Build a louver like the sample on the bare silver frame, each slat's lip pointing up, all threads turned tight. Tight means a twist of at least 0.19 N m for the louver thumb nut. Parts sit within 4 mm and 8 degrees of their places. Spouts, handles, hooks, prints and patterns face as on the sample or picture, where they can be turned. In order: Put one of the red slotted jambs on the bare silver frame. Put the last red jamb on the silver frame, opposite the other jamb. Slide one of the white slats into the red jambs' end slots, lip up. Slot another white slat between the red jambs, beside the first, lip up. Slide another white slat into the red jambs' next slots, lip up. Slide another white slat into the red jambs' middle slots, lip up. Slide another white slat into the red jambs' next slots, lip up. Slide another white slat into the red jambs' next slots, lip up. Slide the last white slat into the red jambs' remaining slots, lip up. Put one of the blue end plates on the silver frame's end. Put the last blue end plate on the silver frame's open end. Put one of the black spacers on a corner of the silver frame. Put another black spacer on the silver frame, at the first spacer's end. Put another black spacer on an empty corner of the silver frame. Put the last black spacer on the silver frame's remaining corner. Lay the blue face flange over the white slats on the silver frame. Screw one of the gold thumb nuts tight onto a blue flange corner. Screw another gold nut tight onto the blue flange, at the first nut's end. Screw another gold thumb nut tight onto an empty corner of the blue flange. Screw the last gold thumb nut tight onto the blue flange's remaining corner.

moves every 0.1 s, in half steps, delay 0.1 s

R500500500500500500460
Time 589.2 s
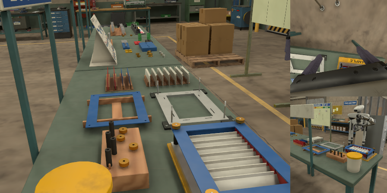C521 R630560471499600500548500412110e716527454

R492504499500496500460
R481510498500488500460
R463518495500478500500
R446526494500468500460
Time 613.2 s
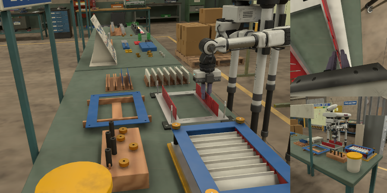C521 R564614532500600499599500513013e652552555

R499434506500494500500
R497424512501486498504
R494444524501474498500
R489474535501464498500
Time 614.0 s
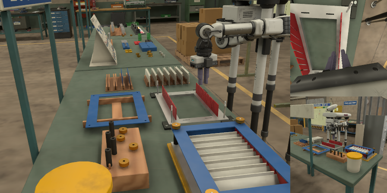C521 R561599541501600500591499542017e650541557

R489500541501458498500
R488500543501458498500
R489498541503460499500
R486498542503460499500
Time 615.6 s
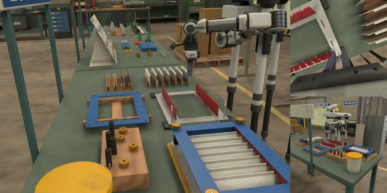C521 R551598575500600508497492600017e641534555

R484498541502460501500e483506493
R487498540502458501500
R487498540502458501500e485488500
R487498540502460501500e482508492
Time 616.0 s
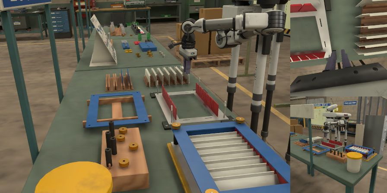C521 R549597584497600509469491595017e638535554

R486498542502460501500e480508491
R487500540502460501500e480496496
R487498540502458501500e477504492
R487498540504458502500e477508492
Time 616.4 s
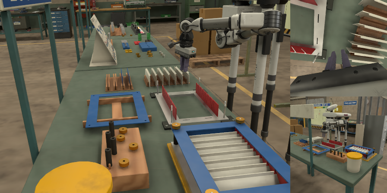C521 R546597592494599509444489582017e634535553

R485498539504458502500e477496497
R485500539501460503500e473496497
R486498542501460503500e466508492
R487498540501460503500e467496496
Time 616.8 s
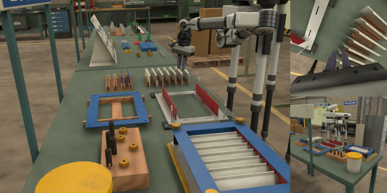C521 R543597600490599508423487562017e629535552

R488498538502458501500e465486500
R488500538501458503500e460500498
R485498539501458503500e457496499
R485498539501460503500e452498499
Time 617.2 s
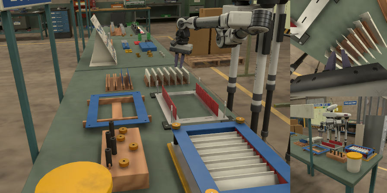C521 R541596608487599506408485537017e621534551

R486498537499460502500e448498499
R488500538499460502500e446494503
R488500538499460502500e446490505
R489498536501462503500e446498505
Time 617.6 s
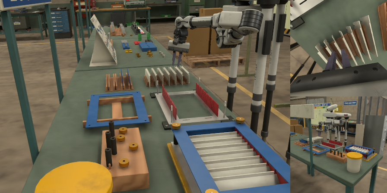C521 R538596616484599501402484510017e611533551

R490498528501470503500e457500503
R493498517500480500500
R497500507500490500500
hold
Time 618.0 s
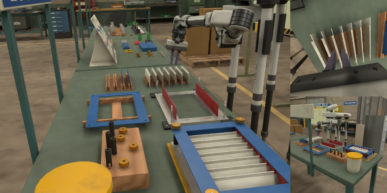C521 R536596622483598498402483489017e602532552

hold
hold
B496499500
B484496500
